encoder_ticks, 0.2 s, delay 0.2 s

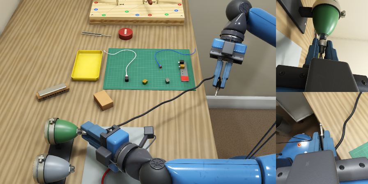R joints 17 -25 139 51 -101 -67, 327 -115 81, 30 70 -64, 92 -40 0, 11. L joints -3 17 74 78 -41 0, 697 41 72, 72 -68 -13, -1 -20 98, 18. Torso joints 609. Base. Camera 593 554 709, -3 -71 -70, -100 4 0
2246,1767,3630,2626,898,1280,11,2015,2237,2888,2938,1581,2053,18,609,0,0,2048

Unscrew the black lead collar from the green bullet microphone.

2108,1734,3649,2579,1002,1355,0,2072,2219,2914,2942,1523,2049,8,609,0,0,2048
